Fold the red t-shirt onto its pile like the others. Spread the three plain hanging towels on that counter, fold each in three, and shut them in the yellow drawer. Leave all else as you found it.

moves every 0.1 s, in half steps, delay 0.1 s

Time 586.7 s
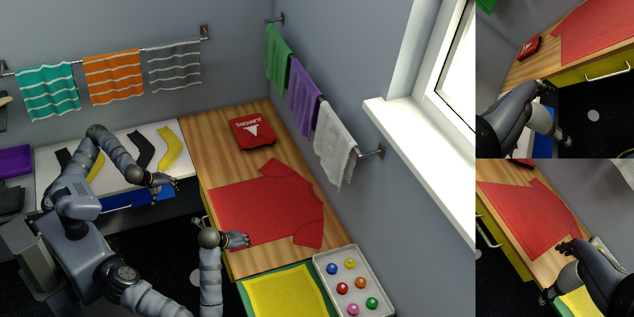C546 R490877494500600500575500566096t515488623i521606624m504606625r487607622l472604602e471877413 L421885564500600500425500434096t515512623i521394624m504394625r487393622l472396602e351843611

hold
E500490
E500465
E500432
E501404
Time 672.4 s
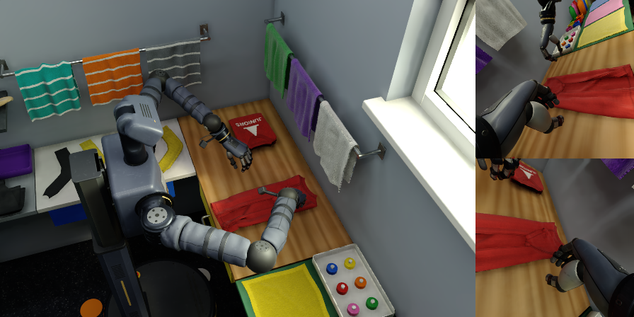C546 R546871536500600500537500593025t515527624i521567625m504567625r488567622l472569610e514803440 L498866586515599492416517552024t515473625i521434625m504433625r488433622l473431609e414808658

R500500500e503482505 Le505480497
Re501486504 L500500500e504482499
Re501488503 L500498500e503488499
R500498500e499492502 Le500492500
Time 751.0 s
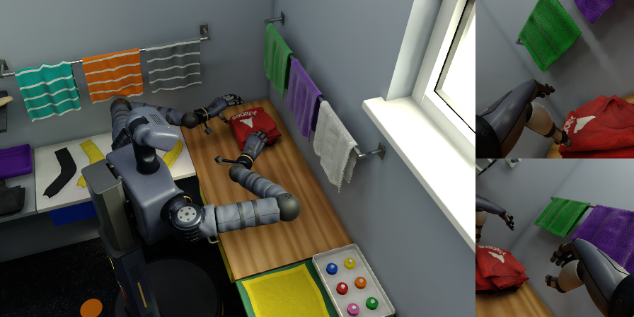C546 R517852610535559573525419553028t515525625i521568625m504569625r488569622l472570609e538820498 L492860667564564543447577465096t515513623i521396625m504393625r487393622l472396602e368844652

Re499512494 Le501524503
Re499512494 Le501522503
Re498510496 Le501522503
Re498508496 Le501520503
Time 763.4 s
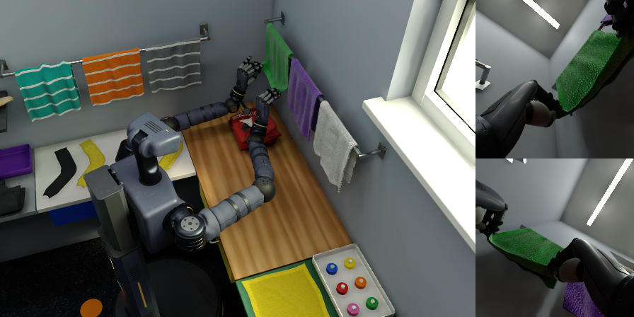C546 R535815647572468562455411505000t515543625i522552626m504550625r488547621l472549609e521843536 L521816694578465553529594519000t516460624i522449626m505453625r488454622l472412610e416867649

R459462486501494513500 L455460487495500510500
R459458486501494516500 L456456489495500510500
R461452485499494517500 L456452489493498512500
R464448485495492518500 L458446487490500515500
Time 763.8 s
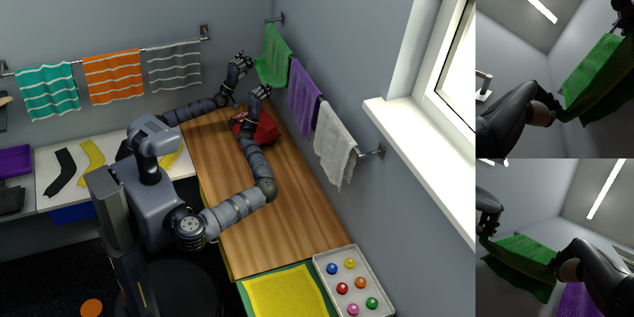C546 R526807644572475565465406503000t515543625i522552626m504550625r488547621l472549609e522840533 L511808691580474554522596515000t516460624i522450626m505453625r488454622l472412610e404867652

R464442485494490520500 L459440489490500515500
R464438488495490518500 L462436489491500514500
R466438490495490518500e499464501 L465436489491500514500e480478508
R469438491495490518500e497460503 L468438492491500514500e457430518
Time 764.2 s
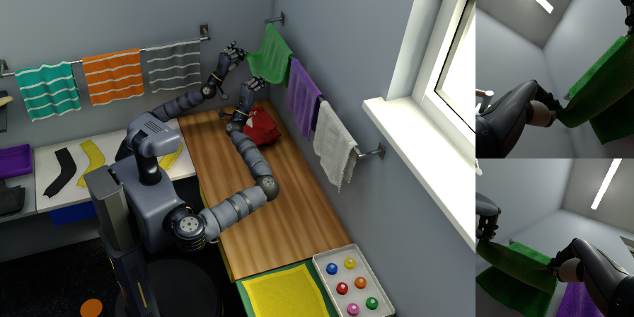C546 R518795641570488570478402504000t515543625i522552626m504550625r488547621l472549609e523836532 L502795689582487556511599508000t516460624i522450626m505453625r488454622l472412610e395862655

R472440491497492517500e494464503 L472442493491500511500e448406521
R475442491497492514500 L469442499491498511500
R479450492497494511500 L477450496491500511500
R485458495497496511500 L483460497494500508500
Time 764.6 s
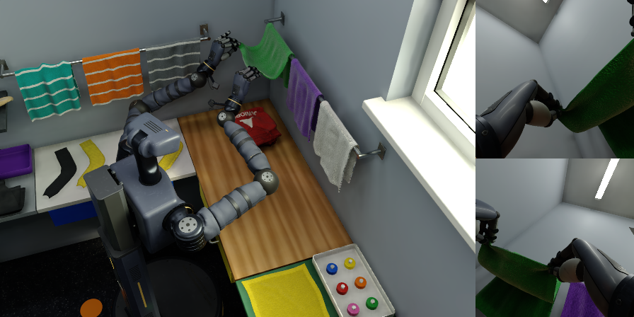C546 R511782639566499575491401507000t515543625i522552626m504550625r488547621l472549609e522828533 L496782687583498556501600501000t516460624i522450626m505453625r488454622l472412610e386847658

R492476497 L492478497497500506500
L497492500
hold
hold
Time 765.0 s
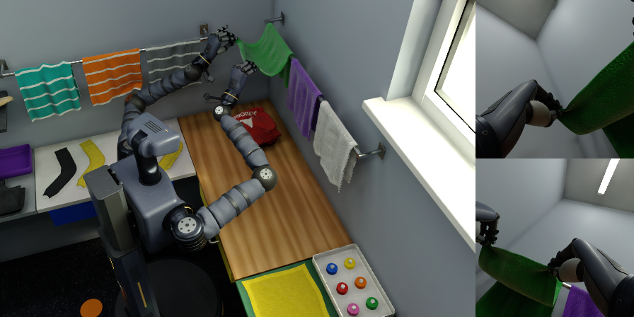C546 R509777639564503576495400508000t515543625i522552626m504550625r488547621l472549609e521824534 L493777686583504556497600498000t516460624i522450626m505453625r488454622l472412610e384841658

hold
hold
hold
R501500499
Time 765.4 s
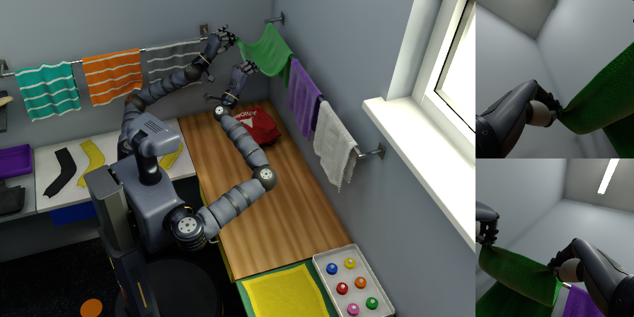C546 R509777639564503576495400508000t515543625i522552626m504550625r488547621l472549609e521824534 L493777687583503556497600498000t516460624i522450626m505453625r488454622l472412610e384841658

hold
hold
hold
hold
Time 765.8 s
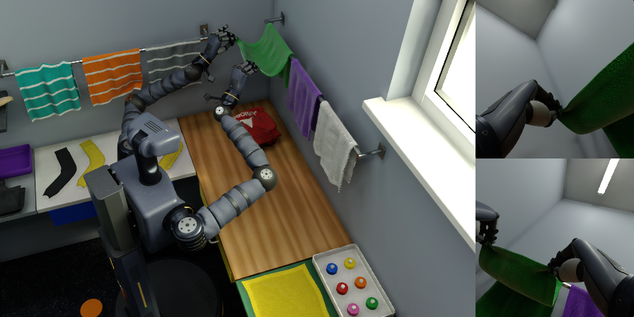C546 R509777639564503576495400508000t515543625i522552626m504550625r488547621l472549609e521825534 L493777687583503556497600498000t516460624i522450626m505453625r488454622l472412610e384841658

hold
hold
hold
Le514516500
Le524534499
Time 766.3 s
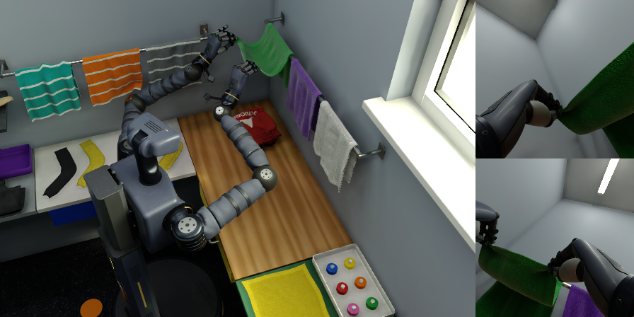C546 R509777639564503576495400508000t515543625i522552626m504550625r488547621l472549609e521825534 L493777687583503556497600498000t516460624i522450626m505453625r488454622l472412610e384841658

Le531540498
Le534544495
Le536542494
Le537538493
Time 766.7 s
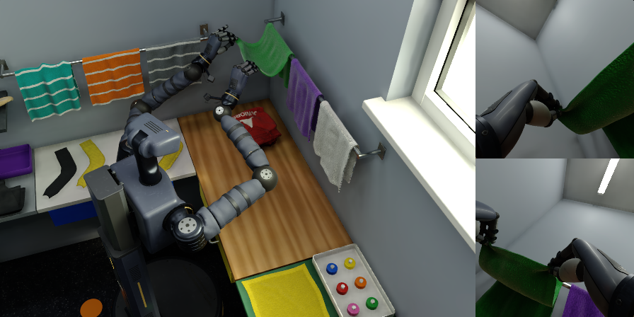C546 R509777639564503576495400508000t515543625i522552626m504550625r488547621l472549609e521825534 L493777687583504556497600498000t516460624i522450626m505453625r488454622l472412610e390850658

Le540540490
Le541538489
Le543536487
Le540532487
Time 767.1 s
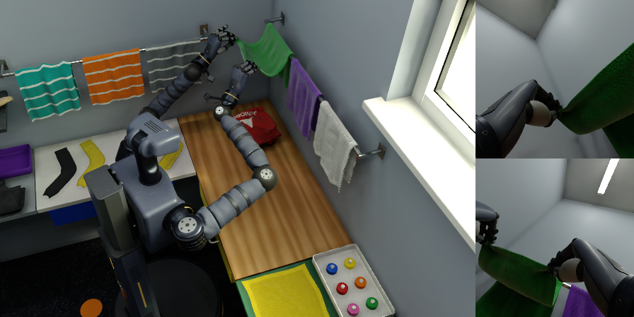C546 R509777639564503576495400508000t515543625i522552626m504550625r488547621l472549609e521825534 L493777687583504556497600498000t516460624i522450626m505453625r488454622l472412610e398858656

hold
hold
hold
R500500500
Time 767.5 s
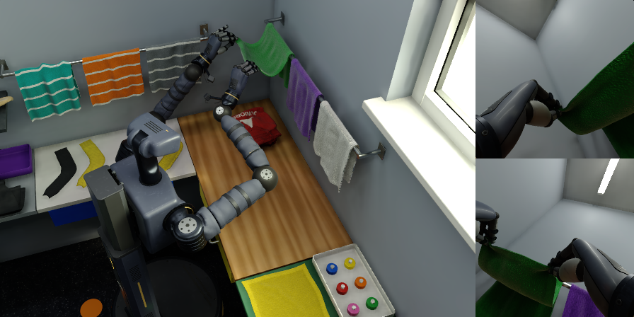C546 R509777639564503576495400508000t515543625i522552626m504550625r488547621l472549609e521825534 L493777687583504556497600498000t516460624i522450626m505453625r488454622l472412610e403862654

hold
hold
B498500500
B490500500
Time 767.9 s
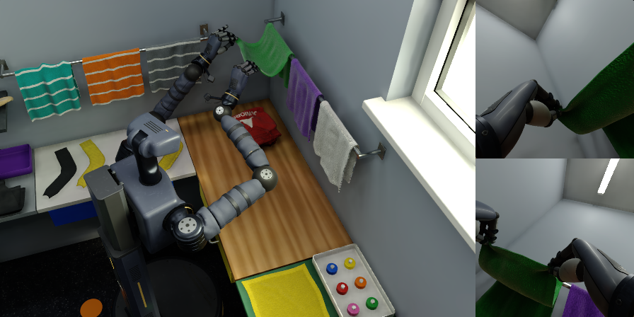C546 R510777639564503576495400508000t515543625i522552626m504550625r488547621l472549609e521825534 L493777687583503556497600498000t516460624i522450626m505453625r488454622l472412610e403862654

B477500500
B465500500
B454500500
B446500500
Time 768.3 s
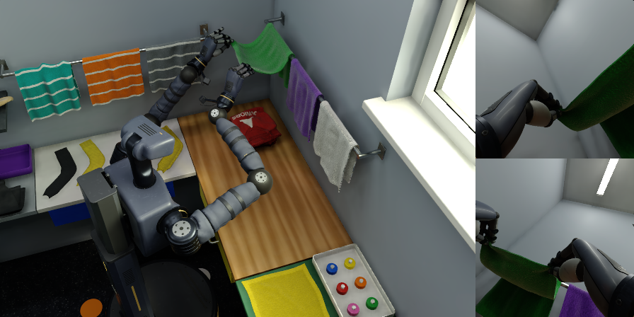C546 R503777634564504576496400508000t515543625i522552626m504550625r488547621l472549609e514825529 L487778682583504556497600498000t516460624i522450626m505453625r488454622l472412610e395862649

B441500499
B439500499
B440500500
B444500500
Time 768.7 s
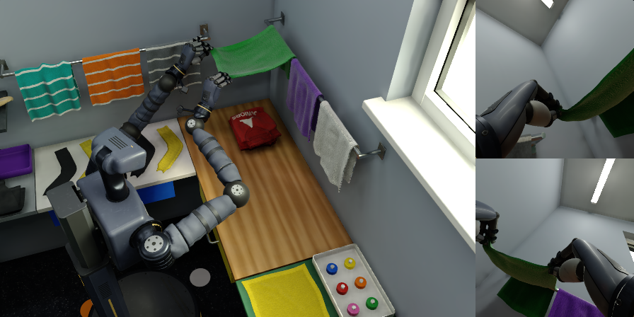C546 R481777619564503576495400508000t515543625i522552626m504550625r488547621l472549609e493825514 L465777667583503556497600498000t516460624i522450626m505453625r488454622l472412610e375862634

B451500500
B461500500
B472500500
B485500500
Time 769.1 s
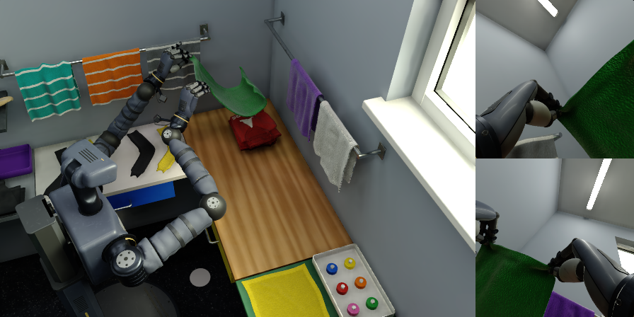C546 R462776606565503576495400508000t515543625i522552626m504550625r488547621l472549609e474825502 L446776654583503556497600498000t516460624i522450626m505453625r488454622l472412610e356862622

hold
hold
hold
L499498499
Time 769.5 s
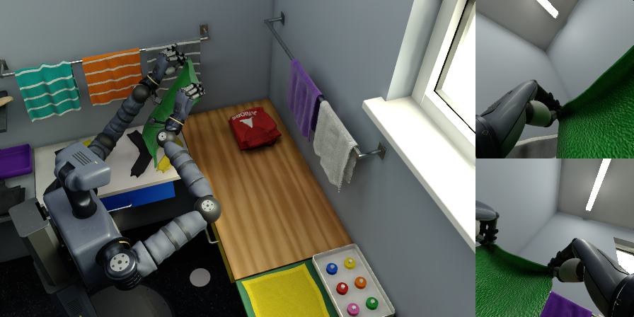C546 R460777604565503576495400508000t515543625i522552626m504550625r488547621l472549609e471825499 L444777652583504556497600498000t516460624i522450626m505453626r488454622l472412610e353862620

hold
hold
hold
hold
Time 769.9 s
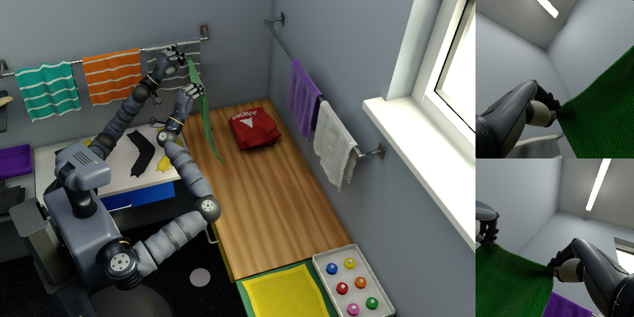C546 R460777604564503576495400508000t515543625i522552626m504550625r488547621l472549609e471825499 L444777652583503556497600498000t516460624i522450626m505453626r488454622l472412610e353862620

hold
hold
hold
hold
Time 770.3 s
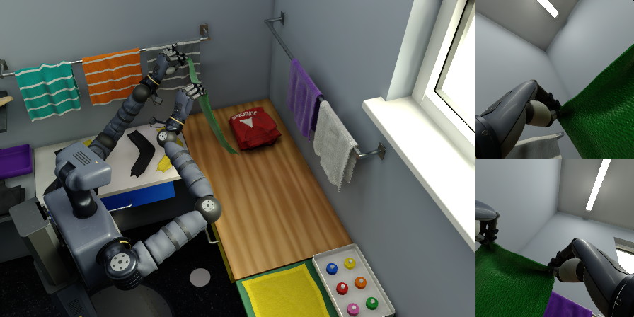C546 R460777604564503576495400508000t515543625i522552626m504550625r488547621l472549609e471825499 L444777652583503556497600498000t516460624i522450626m505453626r488454622l472412610e353862620

hold
hold
hold
hold
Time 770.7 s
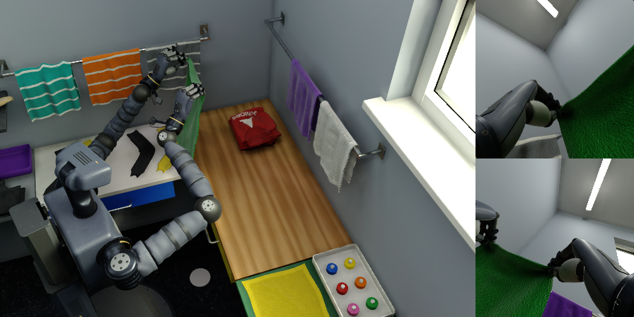C546 R460777604564503576495400508000t515543625i522552626m504550625r488547621l472549609e471825499 L444777652583503556497600498000t516460624i522450626m505453626r488454622l472412610e353862620

hold
hold
hold
hold
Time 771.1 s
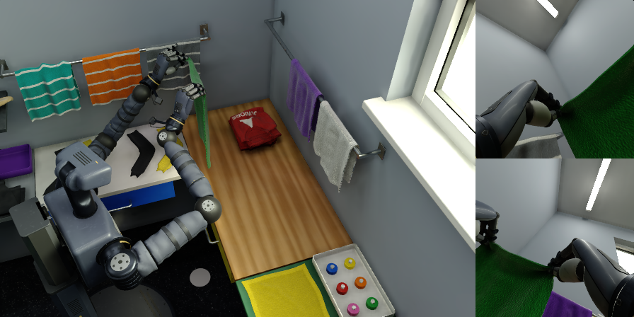C546 R460777604564503576495400508000t515543625i522552626m504550625r488547621l472549609e471825499 L444777652583503556497600498000t516460624i522450626m505453626r488454622l472412610e353862620

hold
hold
hold
hold
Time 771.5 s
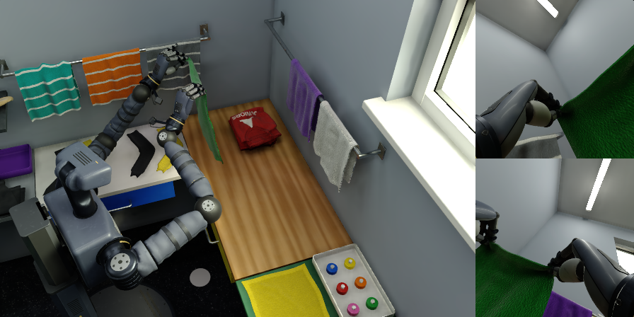C546 R460777604564503576495400508000t515543625i522552626m504550625r488547621l472549609e471825499 L444777652583503556497600498000t516460624i522450626m505453626r488454622l472412610e353862620

hold
hold
hold
hold
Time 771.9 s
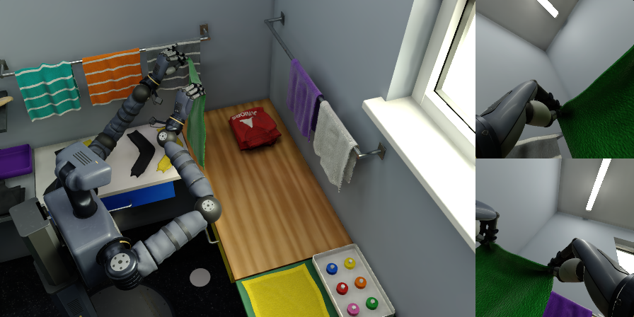C546 R460777604564503576495400508000t515543625i522552626m504550625r488547621l472549609e471825499 L444777652583503556497600498000t516460624i522450626m505453626r488454622l472412610e353862620

hold
hold
hold
hold
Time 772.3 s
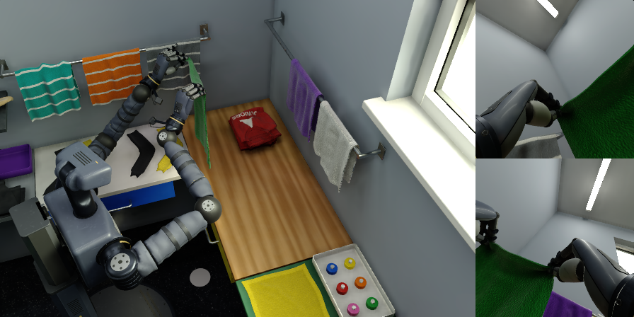C546 R460777604564503576495400508000t515543625i522552626m504550625r488547621l472549609e471825499 L444777652583503556497600498000t516460624i522450626m505453626r488454622l472412610e353862620

hold
hold
hold
hold
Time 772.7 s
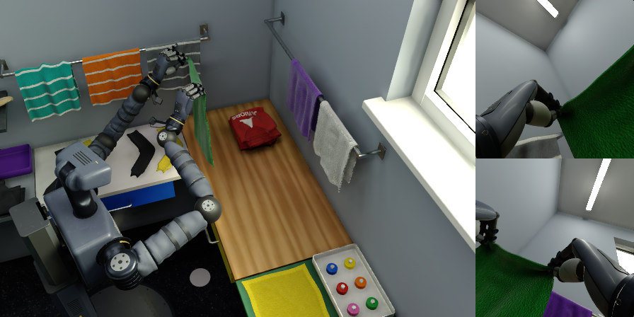C546 R460777604564503576495400508000t515543625i522552626m504550625r488547621l472549609e471825499 L444777652583503556497600498000t516460624i522450626m505453626r488454622l472412610e353862620

hold
hold
hold
hold
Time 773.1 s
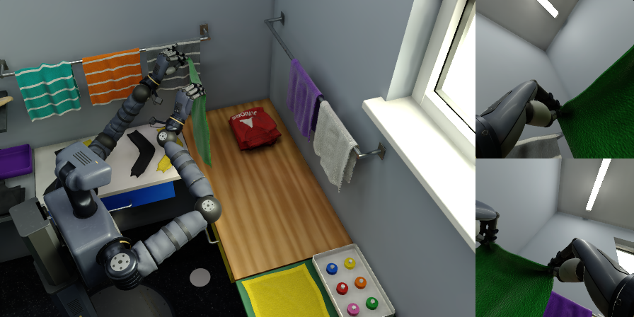C546 R460777604564503576495400508000t515543625i522552626m504550625r488547621l472549609e471825499 L444777652583503556497600498000t516460624i522450626m505453626r488454622l472412610e353862620

hold
hold
Re501496499 Le497500497
R500502500e504492499 L500502500e496498493
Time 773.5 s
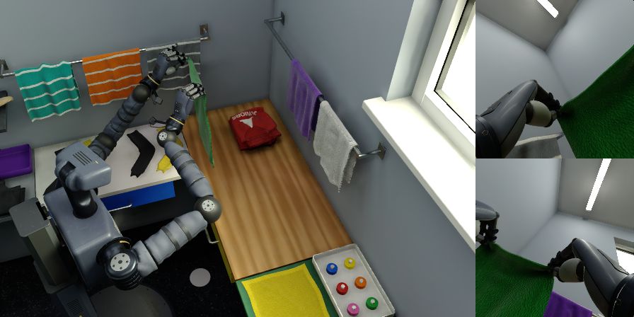C546 R460777604564503576495400508000t515543625i522552626m504550625r488547621l472549609e471825499 L444777652583503556497600498000t516460624i522450626m505453626r488454622l472412610e353862620

Re504490499 Le495496491
Re504490499 Le495496491
Re504488499 Le493494490
Re506486497 Le493494487
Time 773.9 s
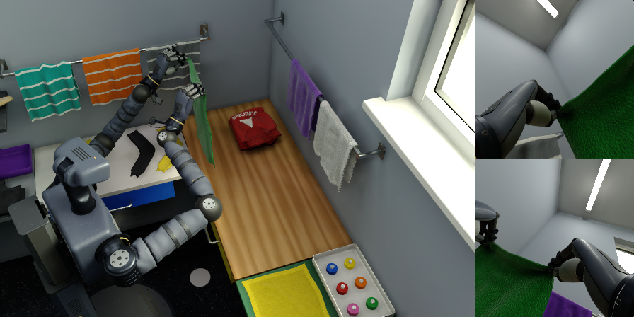C546 R460777604565503576495400508000t515543625i522552626m504550625r488547621l472549609e472823499 L444777652583503556497600498000t516460624i522450626m505453626r488454622l472412610e352861618

Re504484496 Le495494486
Re503484497 Le495492486
Re503484497 Le493492484
Re503486497 Le496492484
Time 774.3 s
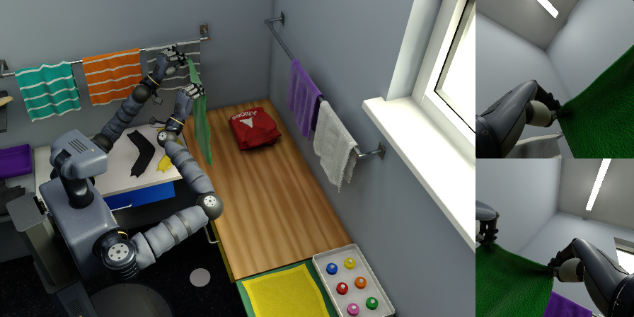C546 R460777604565503576495400508000t515543625i522552626m504550625r488547621l472549609e473819499 L444777652583503556497600498000t516460624i522450626m505453626r488454622l472412610e351860615

R499498499e503486497 Le496492484
Re501488499 L500498500e496492487
Re501488499 Le498492489
hold
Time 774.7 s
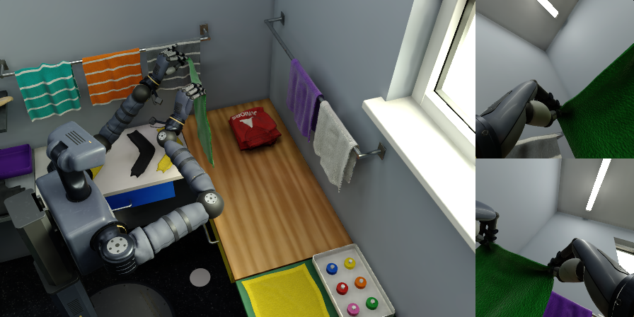C546 R460777604564503576495400508000t515543625i522552626m504550625r488547621l472549609e474816498 L444777652583503556497600498000t516460624i522450626m505453626r488454622l472412610e350858612

R500498500e500494500 L499498499e499496496
hold
hold
L501500499
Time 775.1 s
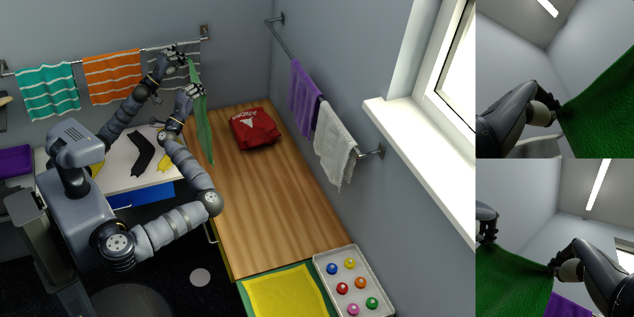C546 R460777604564503576495400508000t515543625i522552626m504550625r488547621l472549609e474814498 L444777652583503556497600498000t516460624i522450626m505453626r488454622l472412610e349857610

hold
hold
hold
hold
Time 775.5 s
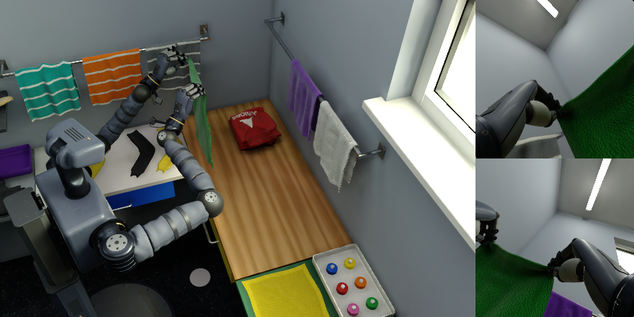C546 R460777604564503576495400508000t515543625i522552626m504550625r488547621l472549609e474815498 L444777652583503556497600498000t516460624i522450626m505453626r488454622l472412610e350857610

B497500493
B491500477
R500498494 B486501460
R501496490 L501494490 B483501454
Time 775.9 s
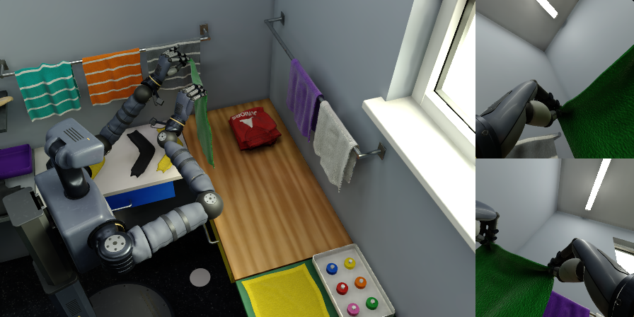C546 R462777601567504574496400509000t515543625i522552626m504550625r488547621l472549609e472815494 L447777650584504554497600498000t516460624i522450626m505453626r488454622l472412610e352857610

B485501461
B492500478
R496502507
L498506512
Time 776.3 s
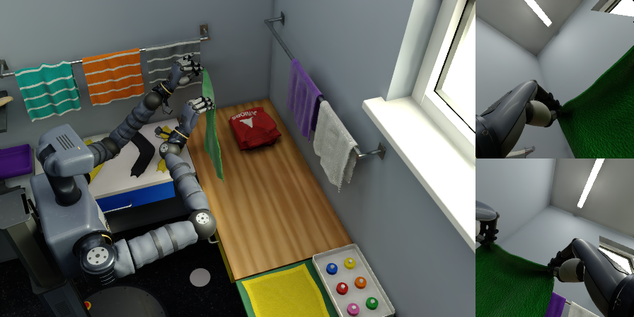C546 R469776583575503566496400508000t515543625i522552626m504550625r488547621l472549609e468815477 L460776633590503544497600499000t516460624i522450626m505453626r488454622l472412610e362857607

R501502506
L498496496
hold
hold
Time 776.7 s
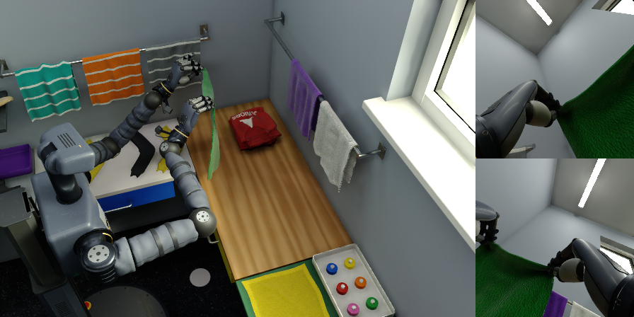C546 R469777586574503567497400509000t515543625i522552626m504550625r488547621l472549609e468815478 L460777635590503544497600499000t516460624i522450626m505453626r488454622l472412610e361857607

hold
hold
hold
hold
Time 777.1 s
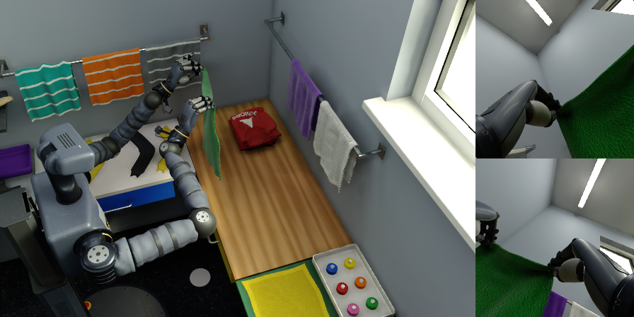C546 R469777586574503567497400509000t515543625i522552626m504550625r488547621l472549609e468815478 L460777635590504544497600499000t516460624i522450626m505453626r488454622l472412610e361857607

hold
E499506
E495526
E489553
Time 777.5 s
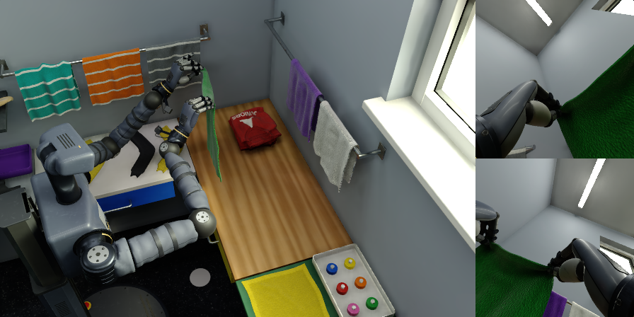C546 R469777585574503567497400509000t515543625i522552626m504550625r488547621l472549609e468815478 L460777635590503544497600499000t516460624i522450626m505453626r488454622l472412610e361857607

E485572
E486571
E490549
hold
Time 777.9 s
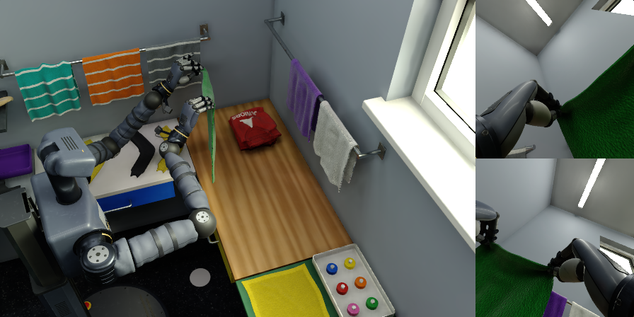C546 R469777585574503567497400509000t515543625i522552626m504550625r488547621l472549609e468815478 L460777635590503544497600499000t516460624i522450626m505453626r488454622l472412610e361857607

hold
hold
hold
hold
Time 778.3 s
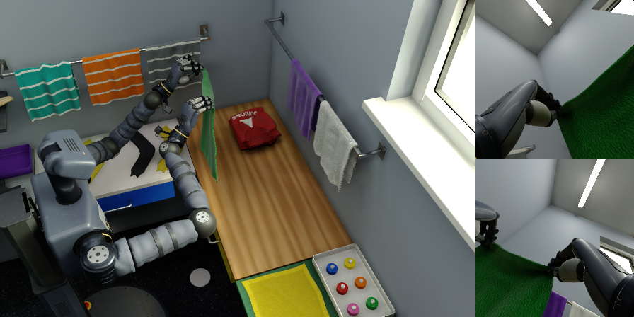C546 R469777585574503567497400509000t515543625i522552626m504550625r488547621l472549609e468815478 L460777635590503544497600499000t516460624i522450626m505453626r488454622l472412610e361857607

hold
hold
hold
hold
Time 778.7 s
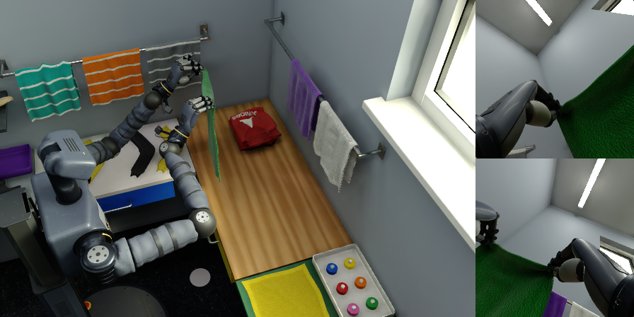C546 R469777585574503567497400509000t515543625i522552626m504550625r488547621l472549609e468815478 L460777635590503544497600499000t516460624i522450626m505453626r488454622l472412610e361857607

hold
hold
hold
hold
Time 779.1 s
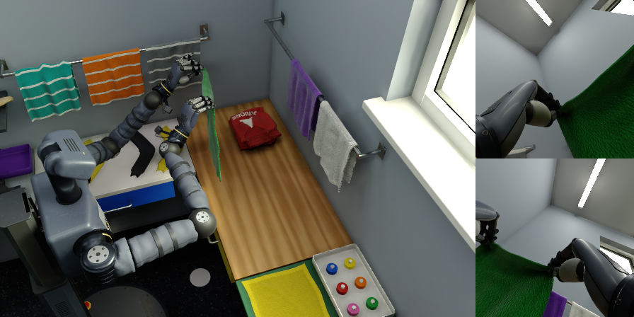C546 R469777585574503567497400509000t515543625i522552626m504550625r488547621l472549609e468815478 L460777635590503544497600499000t516460624i522450626m505453626r488454622l472412610e361857607

hold
hold
hold
hold
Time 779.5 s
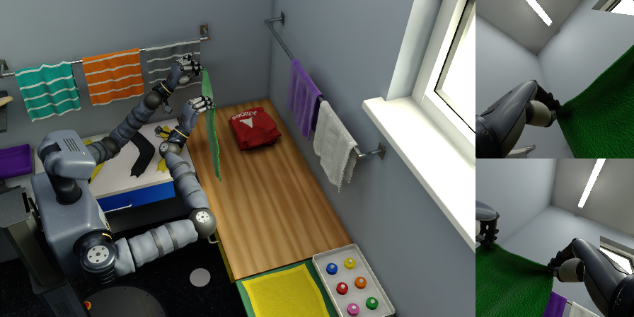C546 R469777585574503567497400509000t515543625i522552626m504550625r488547621l472549609e468815478 L460777635590503544497600499000t516460624i522450626m505453626r488454622l472412610e361857607

hold
hold
hold
hold
